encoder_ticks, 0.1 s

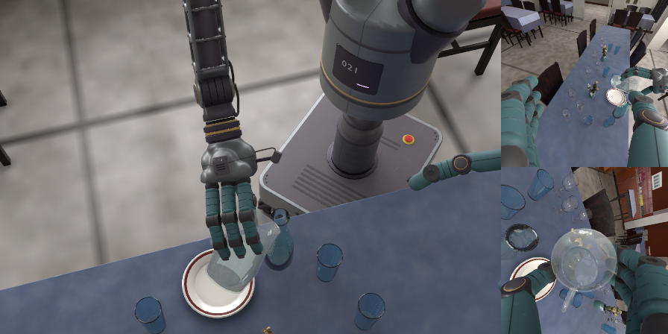R joints 1 48 2 111 125 26 -156, 809 55 320, 55 61 -57, 61 17 77, 98, tips 0 -65 231, 37 51 234, 0 60 234, -37 58 234. L joints 22 3 -18 119 70 42 -29, 669 449 599, 79 -35 -51, -37 -93 6, 202, tips 0 120 232, 37 -117 234, 0 -117 234, -37 -117 234. Torso joints 228. Camera 1251 397 1591, -41 -30 -86, -56 83 -2
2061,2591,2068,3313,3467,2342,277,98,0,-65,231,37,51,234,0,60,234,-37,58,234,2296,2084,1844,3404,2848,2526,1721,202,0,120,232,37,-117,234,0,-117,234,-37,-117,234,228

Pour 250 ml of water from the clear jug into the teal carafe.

2056,2590,2060,3321,3479,2355,263,83,0,-40,227,37,37,231,0,48,233,-37,46,233,2296,2083,1843,3404,2848,2526,1721,202,0,120,232,37,-117,234,0,-117,234,-37,-117,234,228
